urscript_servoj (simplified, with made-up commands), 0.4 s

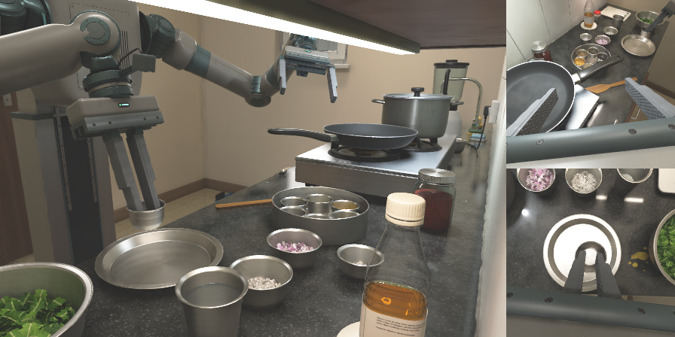R joints 52 53 -51 124 -125 98 64, 578 -310 102, 35 -4 -94, -12 -99 0, 19. L joints 40 53 -19 114 -88 74 -9, 609 248 249, 38 -70 -61, -80 -58 16, 128. Torso joints 649. Camera 992 -674 300, -50 83 -26, 86 52 0
right: servoj([0.8995, 0.9281, -0.8959, 2.1648, -2.1748, 1.7159, 1.1107])
right: rq_move(218)
left: servoj([0.6924, 0.9332, -0.3310, 1.9949, -1.5425, 1.2989, -0.1565])
left: rq_move(0)
set_torso([0.649])

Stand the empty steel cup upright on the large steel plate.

right: servoj([0.8441, 0.9682, -0.8935, 2.1766, -2.2075, 1.6803, 1.1439])
right: rq_move(209)
left: servoj([0.6935, 0.9326, -0.3322, 1.9945, -1.5439, 1.2996, -0.1558])
